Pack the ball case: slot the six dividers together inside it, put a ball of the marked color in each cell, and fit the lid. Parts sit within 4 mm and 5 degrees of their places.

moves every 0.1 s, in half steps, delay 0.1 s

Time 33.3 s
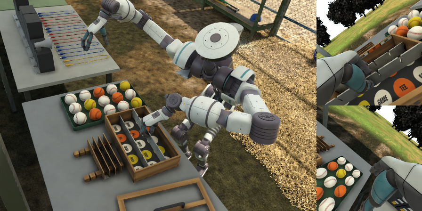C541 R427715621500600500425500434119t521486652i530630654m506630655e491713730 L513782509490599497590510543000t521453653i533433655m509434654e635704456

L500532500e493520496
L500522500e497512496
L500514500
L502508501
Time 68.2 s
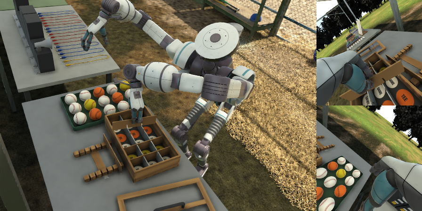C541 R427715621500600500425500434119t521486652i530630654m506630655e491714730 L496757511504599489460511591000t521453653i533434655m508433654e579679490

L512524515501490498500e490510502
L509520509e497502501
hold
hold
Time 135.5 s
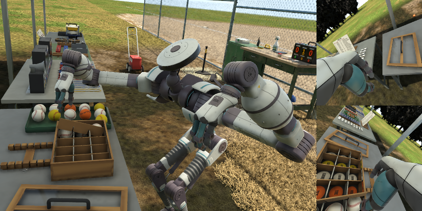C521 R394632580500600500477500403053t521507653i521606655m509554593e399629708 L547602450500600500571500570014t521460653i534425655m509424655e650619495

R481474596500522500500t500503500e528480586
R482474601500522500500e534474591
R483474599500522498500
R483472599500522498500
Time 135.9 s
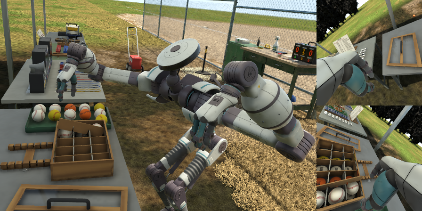C521 R390626601500600500461500408050t521509653i521606655m509554593e406625727 L547602450500600500571500570014t521460653i534425655m509424655e650619495

R480474600502522500500
R480474600502522500500
R480472600500522500500
R480472600500522498500
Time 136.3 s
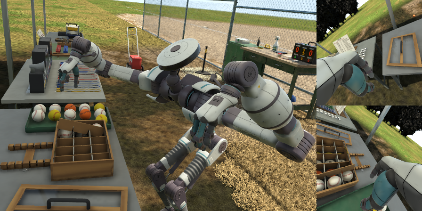C521 R386620623500600500446499416050t521509653i521606655m509554593e417621745 L547602450500600500571500570014t521460653i534425655m509424655e650619495

R483474599500522498500
R483474599502522500500
R480474600502522500500
R480474600500524500500
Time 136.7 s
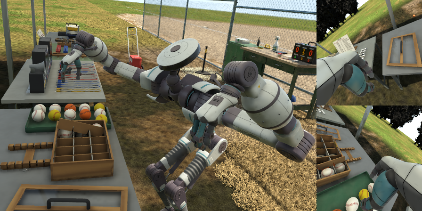C521 R382615645500600500433500426050t521509653i521606655m509554593e429618759 L547602450500600500571500570014t521460653i534425655m509424655e650619495

R480474600500524500500
R482472601502522500500
R481474598502522500500
R481474598500522500500e548492537
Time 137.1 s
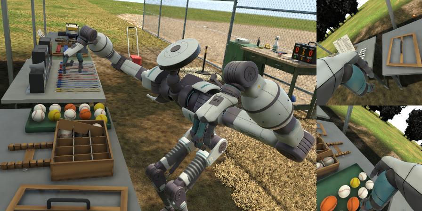C521 R377609667500600500421500439050t521509653i521606655m509554593e442615771 L547602450500600500571500570014t521460653i534425655m509424655e650619495

R483474599500522500500
R483476591500520500500
R486478579502518500500
R491486551502512500500
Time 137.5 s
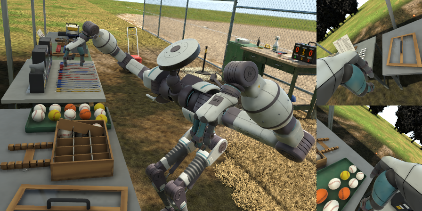C521 R374604686500600499412499452050t521509653i521606655m509554593e451614777 L547602451500600500571500570014t521460653i534425655m509424655e650619495

R495496519
R498500501
hold
hold
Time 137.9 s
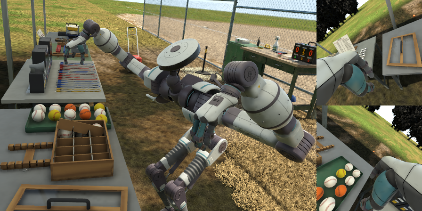C521 R373603689500600499411500453050t521509653i521606655m509554593e452613778 L547602450500600500571500570014t521460653i534425655m509424655e650619495

L482506520500496500500t500503500i499497500m500497500
L456512544500488502500t500504500m500496500
L436516564500484502500
L426518572500484502500
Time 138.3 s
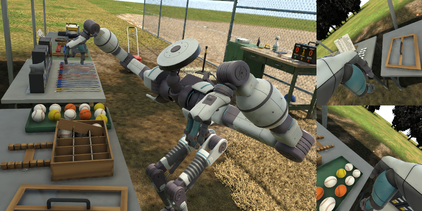C521 R373603689500600500412500453050t521509653i521606655m509554593e452613778 L539604459499600500566501575021t521463653i533422655m509421655e648618493

L423520575501482502500
L425520576501482504500
L425520576501482504500
L425518576501482502500e434470467
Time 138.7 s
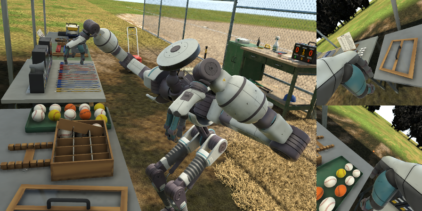C521 R373603689500600500412500453050t521509653i521606655m509554593e452613778 L523608475497600500555502583022t521463653i533422655m509421655e637614487

L425518576501482502500
L425518576499482504500
L425522576499482504500
L425520576501482502500
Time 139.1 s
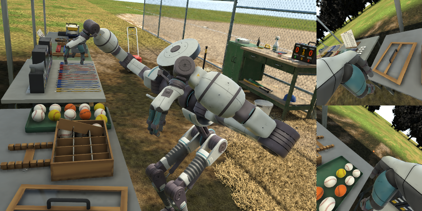C521 R373603689500600500411500453050t521509653i521606655m509554593e452613778 L506613492495600498543504590022t521463653i533422655m509421655e619606479

L422520577501484502500
L423518575501482502500e380458477
Re496504499 L425520576501482502500e375458487
L424518578501482502500e373452494
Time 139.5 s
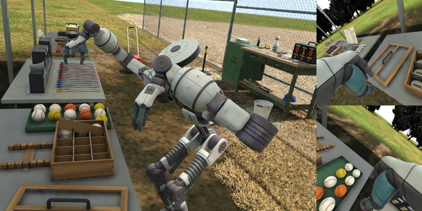C521 R373603689500600500411500453050t521509653i521606655m509554593e452613778 L490617508493600499530503595022t521463653i533422655m509421655e592598473

L424520578501482504500e381440506
L424518578499482504500e384430516
L424518578500484502500e380430527
L424518578501484502500e379436535
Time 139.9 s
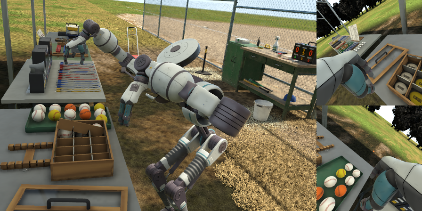C521 R373603689500600500411500453050t521509653i521606655m509554593e452614778 L473621525492600497517504598022t521464653i533422655m509421655e566584477

L425520576501482504500e380446541
L425520576501482504500e382450548
L425520576501482502500e385454555
L424518578501482502500e392446567
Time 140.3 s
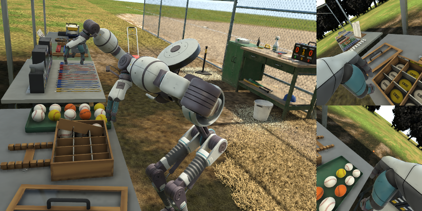C521 R373603689500600500412500453050t521509653i521606655m509554593e452614778 L457626541490599497503504600022t521464653i533422655m509421655e540572487

L426520578501484504500e397452573
L426518578501484504500e402458576
L427520576501482504500e408454586
L425520576501482504500e410468586
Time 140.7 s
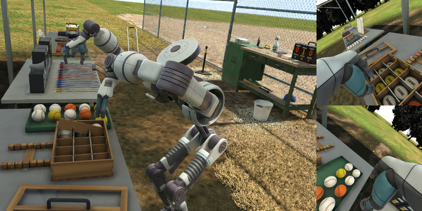C521 R373603689500600500411500453050t521509653i521606655m509554593e452614778 L440630558489599495489503599022t521464653i533422655m509421655e517562505

L425518576501484504500e409492582
L425520576501482504500e410508578
L435520568501482504500
L446522556501482504500
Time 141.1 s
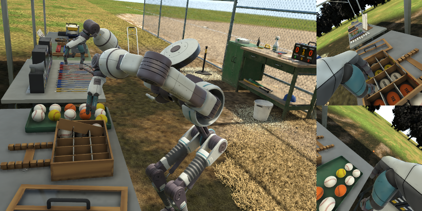C521 R373603689500600500411500453050t521509653i521606655m509554593e452614778 L424634574487599494475503597022t521464653i533422655m509421655e498562522

L458530545500486502500
L466540535500494502500
L476548523
L486552513e479524511
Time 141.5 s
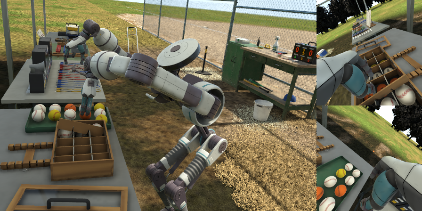C521 R373603689500600500412500453050t521509653i521606655m509554593e452614778 L416643582487599492469503595022t521464653i533422655m509421655e488568530

L494540507e488514505
hold
hold
hold
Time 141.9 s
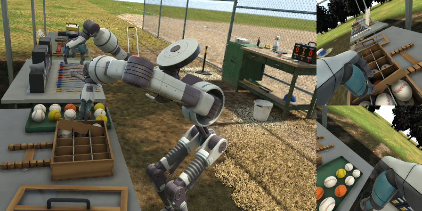C521 R373603689500600500412500453050t521509653i521606655m509554593e452614778 L416648583486599493469503595022t521464653i533422655m509421655e486570531

L500518500t500498500i500501500m500501500
L500536500m500502500
L500542502502502500500
L500536502
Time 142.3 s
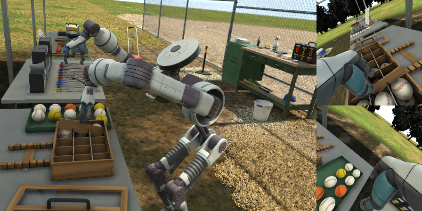C521 R373603689500600500412500453050t521509653i521606655m509554593e452614778 L416654583486599493470502595019t521462653i533423655m509422655e485573531

L500532500
L500526500
L500514500
hold
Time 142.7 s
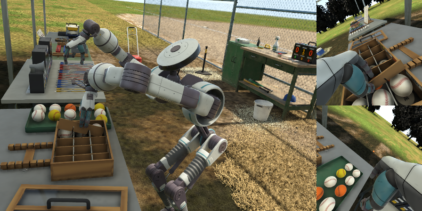C521 R373603689500600500412500453050t521509653i521606655m509554593e452614778 L416659583486599494470502595019t521462653i533423655m509422655e484576530

hold
Lt500497500i500505500m500504500
Lt500495500i500507500m500506500
Li500507499
Lt500495500i500508499m500506499
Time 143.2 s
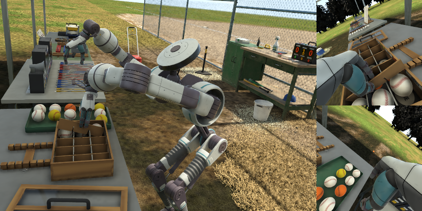C521 R373603689500600500412500453050t521509653i521606655m509554593e452614778 L416659583486599494470502595009t521458653i533429655m509428655e484576530

Lt500496500i500507500m500506500
Lt500496500i500505500m500505500
Lt500501500i500502500m500505500
Lt501494498i499504498m500501498
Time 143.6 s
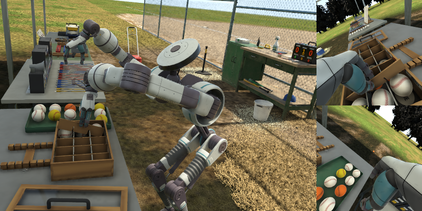C521 R373603689500600500412500453050t521509653i521606655m509554593e452614778 L416659583486599494470502595002t521456654i534434655m509433655e484576530

Lt501488496i499506497m500503497
Lt502482494i498508497m499504497
Lm499505497
Li498508497m499506498
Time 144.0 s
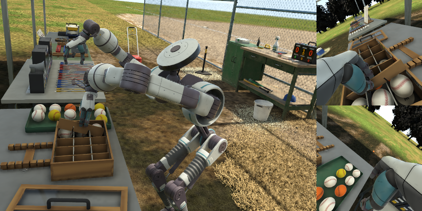C521 R373603689500600500412500453050t521509653i521606655m509554593e452614778 L416659583486599494470502595000t521453653i534434655m509433654e484576530

hold
hold
hold
hold
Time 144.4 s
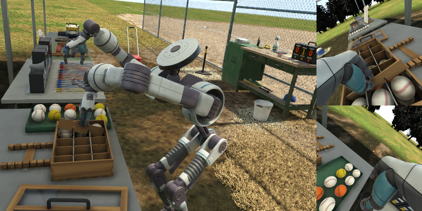C521 R373603689500600500412500453050t521509653i521606655m509554593e452614778 L416659583486599494470502595000t521454653i534435655m508434654e484576530

hold
hold
hold
hold
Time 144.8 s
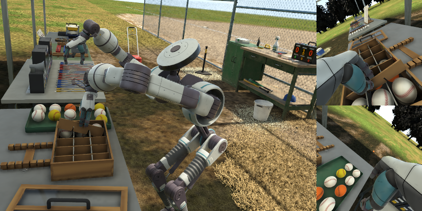C521 R373603689500600500412500453050t521509653i521606655m509554593e452614778 L416659583486599494470502595000t521454653i534435655m508434654e484576530

hold
hold
hold
hold
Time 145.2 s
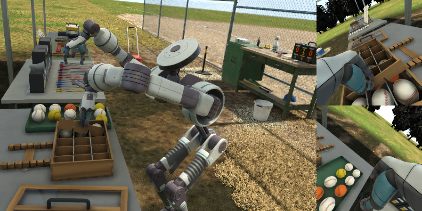C521 R373603689500600500412500453050t521509653i521606655m509554593e452614778 L416659583486599494470502595000t521454653i534435655m508434654e484576530

hold
hold
L500488500
L498478500e504482507
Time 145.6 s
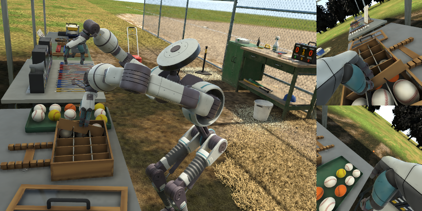C521 R373603689500600500412500453050t521509653i521606655m509554593e452614778 L416658583486599494470502595000t521454653i534435655m508434654e484576530

L496474499501500496500e505474512
L494474500501500490500e502476517
L492476500502500484500e497484518
L490480499504498478500e491496518
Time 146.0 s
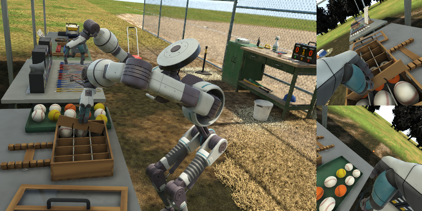C521 R373603689500600500412500453050t521509653i521606655m509554593e452614778 L415653583493600495470503595000t521454653i534435655m508434654e484571533

L490480498502498476500e487504519
L490480498502500476500e483514516
L490478499502500476500e487498526
L492482500504500478500e492476537
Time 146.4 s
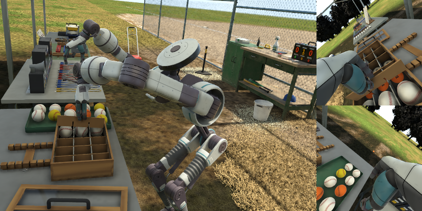C521 R373603689500600500412500453050t521509653i521606655m509554593e452614778 L413648582511599497470506595000t521454653i534435655m508434654e481572538

L496488499501500488500e500476525
Le499490510
hold
hold
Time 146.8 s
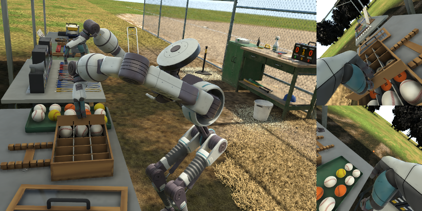C521 R373603689500600500412500453050t521509653i521606655m509554593e452614778 L413647582517599497470508595000t521454653i534435655m508434654e481569541

L500510502498500501500
L500520506496500501500
L500524506496500501500
L500524502e491522496
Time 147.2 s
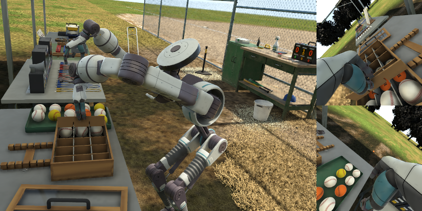C521 R373603689500600500412500453050t521509653i521606655m509554593e452614778 L413650583516599495470510595000t521454653i534435655m508434654e480571542

L500530500e491532487
L500536500
L498538500
L496538499e489532493
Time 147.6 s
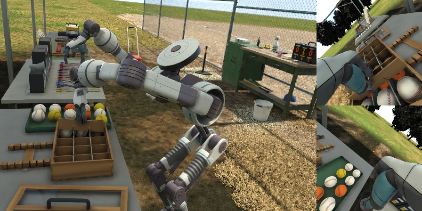C521 R374603689500600500412499453050t521509653i521606655m509554593e452614778 L414657583516599495470510595000t519453653i534435655m508433654e478576541

L494532499e491526496
L494534499
L496534499
L498532500e494528490
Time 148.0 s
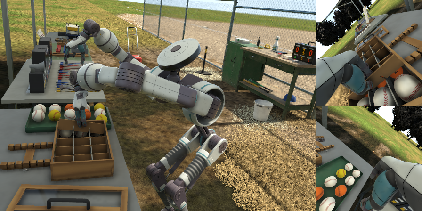C521 R373603689500600500412499453050t521509653i521606655m509554593e452614778 L413660583516599495470510595000t519453652i534435655m508433654e476580540

L498526500e494526492
Le497514497
hold
hold
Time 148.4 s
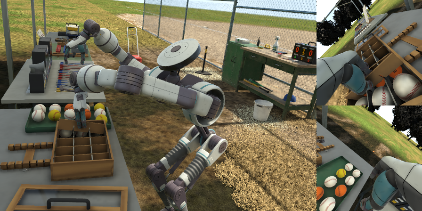C521 R374603689500600500412499453050t521509653i521606655m509554593e452614777 L413661583516599495470510595000t519452652i534434655m508433654e476582539

L498512500t504483494i498510496m500508496
L500504500t505478492i497512495m499510495e501492502
L500498500t505477491m499511494e502484507
L498490500499500496500i497513495e501484511
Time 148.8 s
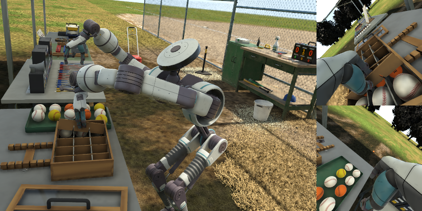C521 R373603689500600500412500453050t521509653i521606655m509554593e452614778 L413661583516599495470510595000t519452652i534434655m508433654e476580540

L498484501502500492500e500482515
L498480501503500488500e500474523
L498482500503500486500e502472523
L496482499503500488500e500476523
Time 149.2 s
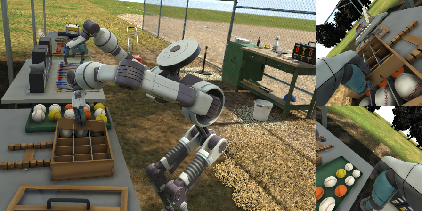C521 R373603689500600500412500453050t521509653i521606655m509554593e452614778 L413658583524597497471510595000t519452652i535435655m509433654e476575544

Le501486513
L500498500
hold
hold
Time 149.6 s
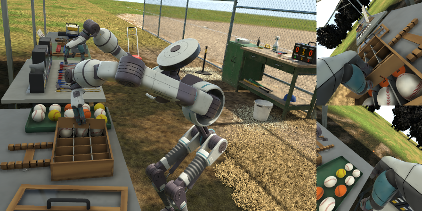C521 R373603689500600500412500453050t521509653i521606655m509554593e452614778 L413656583526596497471511595000t519452652i535435655m509433654e476574546

L500500500500500498500
L502500499501496496500e500494506
L502500499501494496500e499492510
L500500498500494498500e499492510
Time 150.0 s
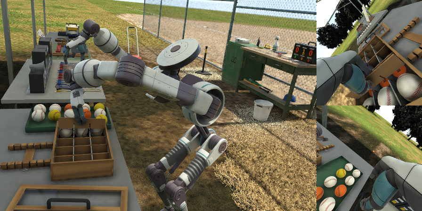C521 R373603689500600500412500453050t521509653i521606655m509554593e452614778 L413656583528596498469511594000t519452652i535435655m509433654e476573547

L500504498501494496500e498496510
L500506498501496494500e495500511
L498508500501500494500e496502509
L498508500501500494500e496502509
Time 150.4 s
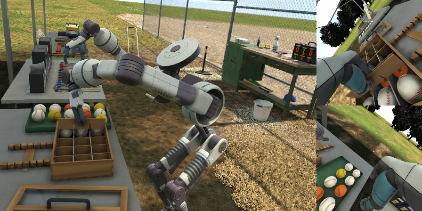C521 R373603689500600500412500453050t521509653i521606655m509554593e452614778 L413657583532595500467511594000t519452652i535435655m509433654e476573549

L500508500
L500508500
L500508500
hold
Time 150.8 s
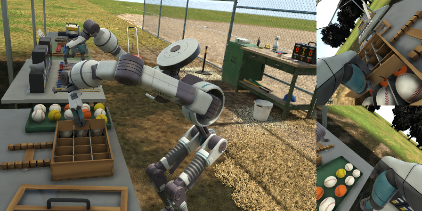C521 R373603689500600500412500453050t521509653i521606655m509554593e452614778 L413659583533594501467511594000t519452652i535435655m509433654e475573550

hold
hold
L502502500
L501506502498502501500e496508499
L499510504497502503500e497510497
